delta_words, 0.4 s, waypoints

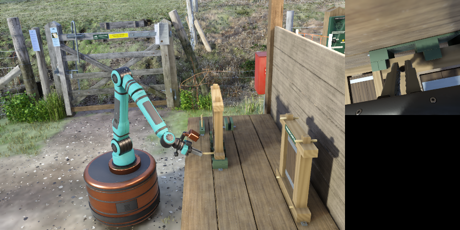R 99 950 1646, 88 47 -6, 7 0 100, 11. Base. Camera 1011, -3 38 93, 100 8 0

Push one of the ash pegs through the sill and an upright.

R right 41 near 3 tipaway 0 close 10 B500500500
